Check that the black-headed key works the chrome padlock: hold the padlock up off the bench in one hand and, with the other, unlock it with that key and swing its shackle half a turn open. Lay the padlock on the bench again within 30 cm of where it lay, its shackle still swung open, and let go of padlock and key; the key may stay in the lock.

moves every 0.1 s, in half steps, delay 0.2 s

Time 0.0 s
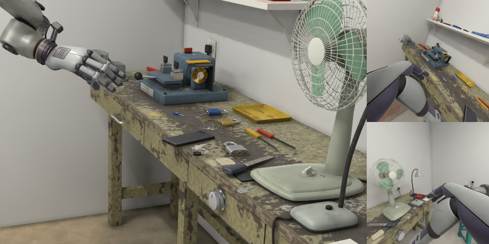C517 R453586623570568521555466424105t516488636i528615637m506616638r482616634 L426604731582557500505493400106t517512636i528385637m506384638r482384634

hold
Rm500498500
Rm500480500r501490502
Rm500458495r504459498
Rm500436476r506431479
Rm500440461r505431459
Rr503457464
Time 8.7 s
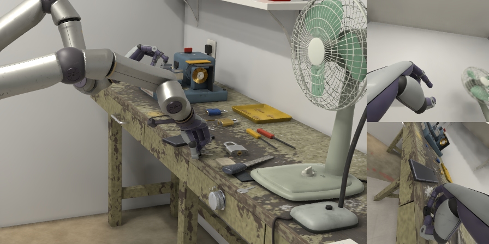C517 R517654683534594497527494596004t517532613i525569614m506537599r489531588 L485593718593517468472590466006t516469636i524429638m506464598r489469588

Rt501507497m500498495r500498495
Rt501508497i500492497m500498495r500499495
Rm500498495r500499495
Rm500498495r500499495
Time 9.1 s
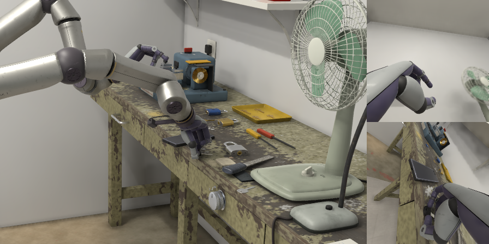C517 R517654683534594496527494596002t517532613i525568612m505535594r489529584 L485593718593517468472590466006t516469636i524429638m505464598r489469588

Rm500498495r500499495
R500504500m500499495r500499495
R501498502m500499495r500499495
R501492502m500499495r500500495
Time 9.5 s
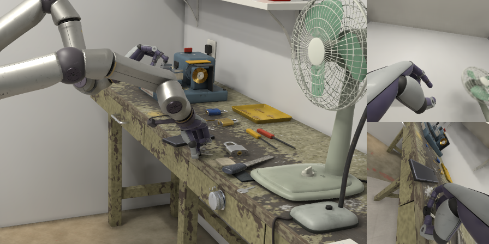C517 R517654683534594496527494596001t517533613i525567613m505532588r489528578 L485593718593517468472590466006t516469636i524429638m505464598r489469588

R500480500t500507496i499494497m500499495
R500466500t500503498i500496498m500500496r500501497 L501500498
R502450507503506503500t500502499i500497498 L508504494
R502434513507512504500i500496497m500501498 L518508489
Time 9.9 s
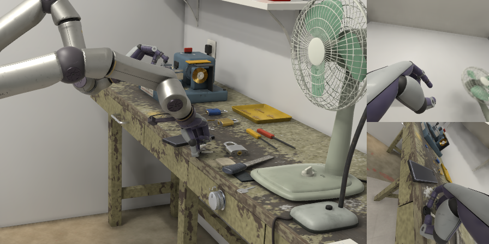C517 R517652683534594496527494596000t518534613i525568614m506531582r489527572 L485593718593517468472590466006t516469636i524429638m505464598r489469588

R501426519511520505500 L529512481
R501428523514526508500 L536516477502500501500
R501426525516528509500 L539518474
R499424523518528510500 L539516474499500502500
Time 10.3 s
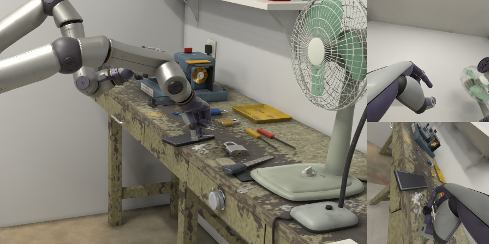C517 R517641685532595498533491594000t518534613i525568614m506532579r489528570 L488594716593516468472590466006t516469636i524429638m505464598r489469588

R500422521519530508500 L538516472
R498424520519530508500 L537518474
R497432516519526508500 L534514477
R500442513517524507500t500503499i500495497 L530512478501498498500
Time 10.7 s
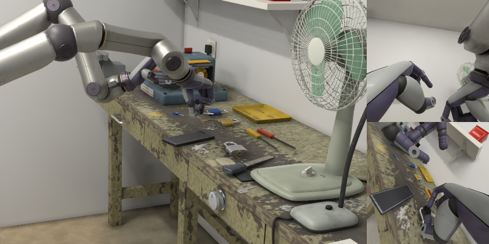C517 R517622691525597505556481581000t518534613i525568614m506532579r489528570 L497598709593517468471590466006t516469636i524429638m505464598r489469588

R499454510515520506500t500502499 L522508482
R500468508511514503500i500496497 L516506488
R499482504 L508502494
hold
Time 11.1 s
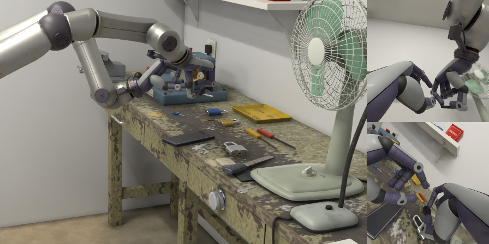C517 R516609694521597514570475566000t518534613i525568614m506532579r489528570 L504601704593517468472590466006t516469636i524429638m505464598r489469588

R500500500500500500500
hold
L500500500
L502504499497502495500
L503508497495502490500
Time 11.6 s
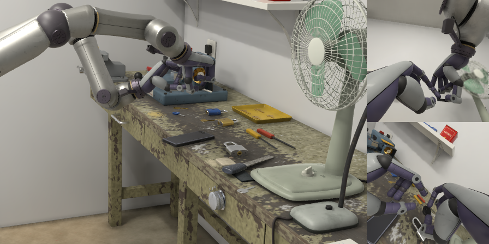C517 R516607695521596516573474564000t518534613i525568614m506532579r489528570 L505601703593517469472590466006t516469636i524429638m505464598r489469588

L505512497493502488500
L507514496491502483500
L510516495489502480500
L509518492487504480500
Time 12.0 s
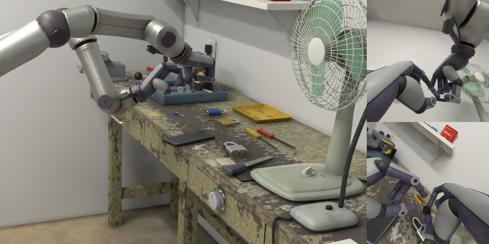C517 R516607695521596515572474564000t518534613i525568614m506532579r489528570 L506602703594511467476590464006t516469636i524429638m506464598r489469588

L509514492489502480500
L511512493492502485500
L514508489496502493500
L517506486499500498500
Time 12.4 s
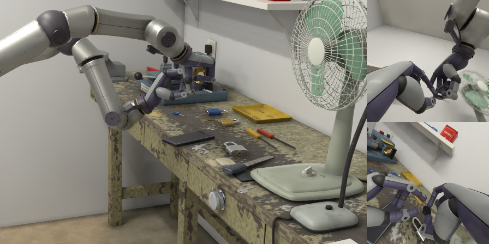C517 R516607695521596515572474564000t518534613i525568614m505532579r489528570 L508605702594495465488589457006t516469636i524429638m505464598r489469588

L517502486
L513500491
hold
L501500496500500500500
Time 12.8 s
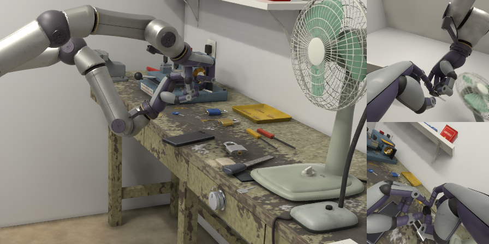C517 R516607695521596515572474564000t518534613i525568614m505532579r489528570 L511606699593489464493589454006t516469636i524429638m505464598r489469588

L501502498t500498501i499503500
Lt500495501i499505500
Lt500495500i499506500
Lt500494500i499506500
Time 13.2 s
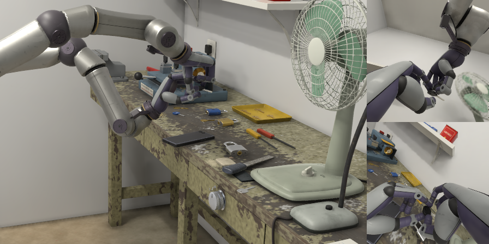C517 R516607695521596515572474564000t518534613i525568614m506532579r489528570 L512606698593489464493589454006t516469637i524429638m506464598r489469588

L500500500t500494499i499507499
Rt499501499 Lt500495500i499508499
Rt499502499i500495497 Lt500495500i499509499
Rt499503498i499494496 Lt500495500
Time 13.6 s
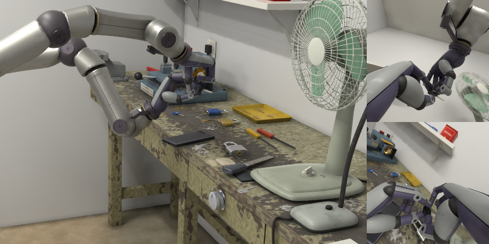C517 R516607695521597515573474564000t518534613i525568614m505532579r489528570 L512606698593489465493589454000t517463637i524433639m506464598r489469588

Rt500504498i500493495 Lt500499499i499509499
Rt500505498i499492495 Lt500494498i499508497m500501499r500501499
Ri499491494 Lt500491497i499510496m500502495r500502495
Rt500506498 Lm500502495
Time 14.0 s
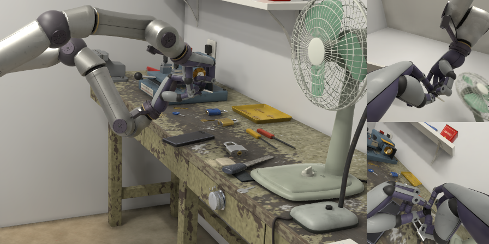C517 R516607695521597515573474564000t517534612i525568614m505532579r489528570 L512606698593489465493589454000t517462638i523437640m505463599r489469588

Rt501507498i499490493 Lt500489497i499510496m500502495r500501495
Lt501484495i499514494m500502495r500501495
Lt503473489i498524487m500502495r500501495
Rt501505498i500492495 Lt504467485i497530482m500502495r500501495
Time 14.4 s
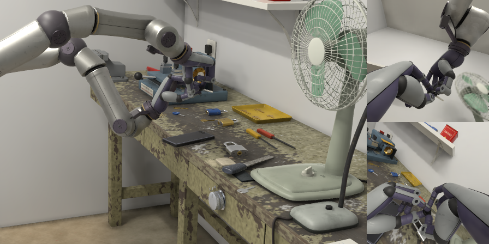C517 R516607695521597515573474564000t516534613i525568615m505532579r489528570 L512606698593489464493589454000t517460637i523442638m505464597r489471583

Rt500502499i500497498 Lm500502495r500501495
Rt500500499i500501500 Lm500502495r500501495
Rt499498500i500502500 Lt505468485m500502495r500500495
Rt500497501i500503500 Lm500502495r500500496
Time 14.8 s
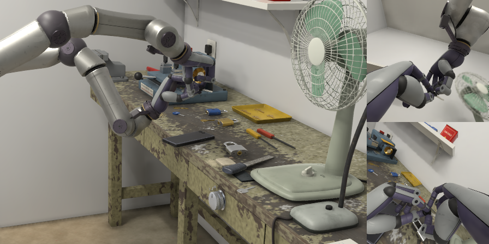C517 R516607695521597515572474564000t517534613i525568615m506532579r489528570 L512606698593489464493589454000t516458636i523444637m505463595r489472577

Rt500497500i500503500 Lt504474489i498523488m500502495r500500496
Rt501494501i501506500m500501508r500500507 Lt504482494i499516493r500500497
Rt501494501i501507499m500502513r500501510 Lt503485495i499512495m500502495
Rm500502513r500501510
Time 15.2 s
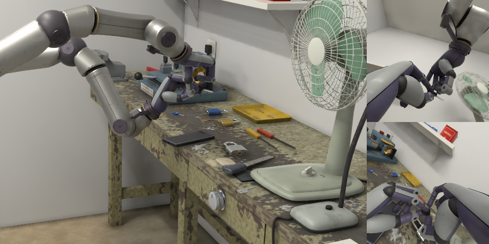C517 R516607695521596515572474564004t517531613i525571615m505532579r489528570 L512606698593489465493589454000t515458636i523444637m506463594r489472572

Ri500503500m500503511r500502510 Li499513494m500502495
R500498500m500503508r500502508
R501484498
R499470496m500501503r500501503 Lm500502495
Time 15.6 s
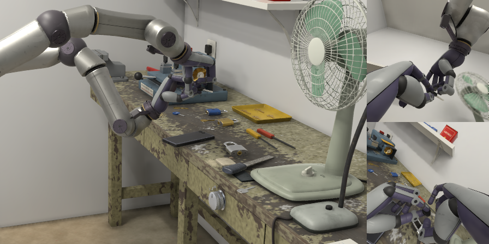C517 R516607695521596515572474564014t517526614i526578614m506534593r489529582 L512606698593489465493589454000t516459636i523443638m506464592r489472570

R497460495
R498460493499502502500r500500501
R506470487498506501500 L501498504t503485495m500501495r500500501
R513490479495512503500 L500494508502500499500
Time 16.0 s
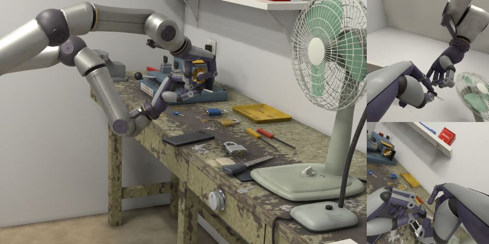C517 R516602694521596515572474564015t517525614i526578614m506536598r489531588 L512606698593489465493589454000t516459636i523443637m506464590r489472570

R519510472493518502500 L498492512506500500500
R525522466491524502500 L498490514506500500500m500501495
R530528461491528502500 L499486518506500500500
R533530460490530499500 L499484518508500500500
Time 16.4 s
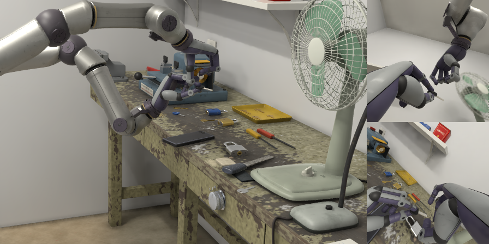C517 R518599689521597511578477558015t517525614i526578614m505536598r489531588 L512605699593490464493590456000t516459636i523443637m506465587r489472570

R535532458491532495500 L496484520508500500500t504485495m500501496
R539530461492532491500 L494482521508502500500
R539530468493532489500 L494480521510502501500
R539536474494530486500 L493478525511502499500m500502497
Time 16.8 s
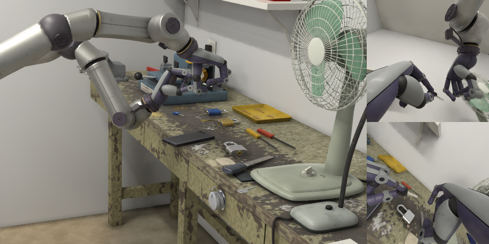C517 R525605680522598500589480540015t517525614i526578614m506536598r489531588 L511602703593492464493592461000t516459636i523443637m506465584r489472571

R539544487500526479500 L491476524513502500500
R537556503505522476500 L487472530515502500500
R524568526509514478500 L485470531513502498500
R508576542513504479500 L483470530513502498500
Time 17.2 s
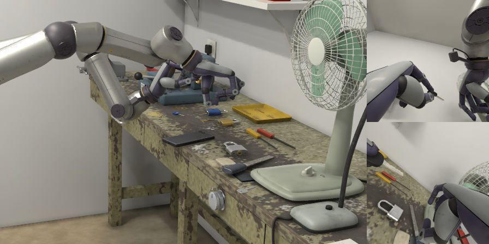C517 R534613674531595491594472520015t517525614i526578614m505536598r489531588 L510597708592495462493595469000t516459636i523443637m505467581r489472571

R491578552517496484500 L484472526513502498500
R480574553517490493500 L485476521511502499500
R476564547516490496500 L490484518509500498500
R474552538513490500500 L492486512507500498500
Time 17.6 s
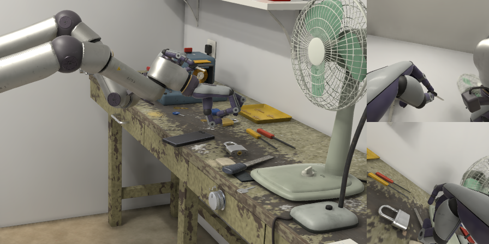C517 R536628682544590496590457512015t517525614i526578614m506536598r489531588 L506591715592497461494598479000t516459636i523443637m505467581r489472571

R485530523508494500500 L496492507
R496508507 L497498503
R500502500
hold
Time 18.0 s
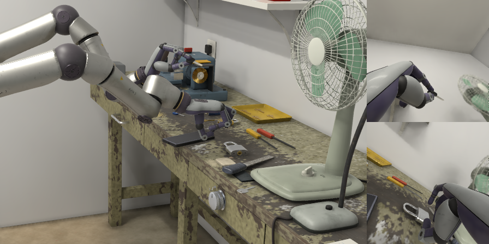C517 R532639690545589507588455514015t517525614i526578614m506536598r489531588 L504588718592498460495599484000t516459636i523443637m506467581r489472571

hold
Rt514507504i501510507m500504508r500501502
Rt540525502i503534514m500529534r500508519
Rt553546491i506565502m500585540r496555547
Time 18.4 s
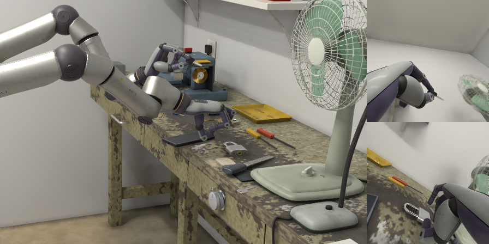C517 R532639690545589507588455514015t518526614i526578615m505536598r489531588 L504588718592498460495599484000t516459636i523443637m506467581r489472571

Rt543562475i507566487m500615514r492600536
Rt512564466i505545479m500602481r490612503 Lt505484494m500501498
Rt491547472i502518486
Rt493523483m500515488r497533480
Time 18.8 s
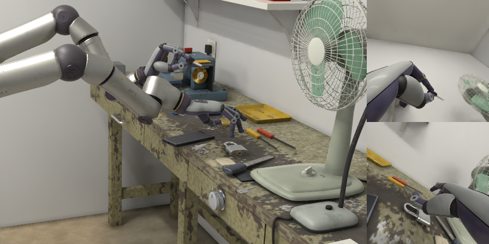C517 R532639690545589507588455514042t572566610i531638622m505611642r486578634 L504588718592498460495599484000t516459636i523443637m506467581r489472571

Rt493508493i499494505m500497503r499511490
Rt499499502i497475516m500482514r500500499
Rt501496505i496458518m500460517r503474514
Rt504494506i495455511m500451513r505453517
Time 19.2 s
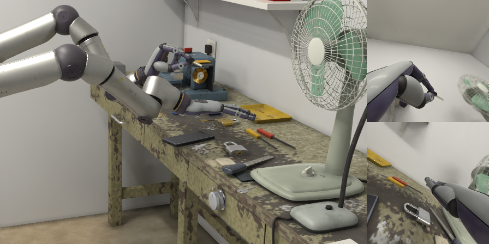C517 R532639690545589507588455514029t568612581i533653611m505662619r478655612 L504588718592498460495599484000t516458636i523443638m505468580r489472571

Ri497468504m500457504r505452511
Rt502497502r503465501
Ri499492499m500489498
hold
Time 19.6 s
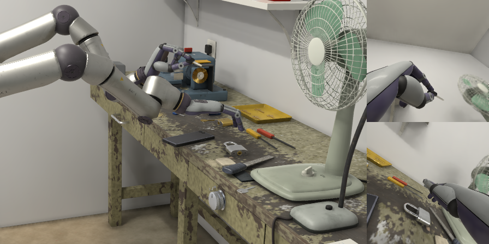C517 R532639690545589507588455514000t570606587i528604627m506609635r483608629 L504588718592498460495599484000t516458636i523443638m506468580r489472571

R504502501
R516516509501498498500
R531534515499496496500
R540544520500496494500
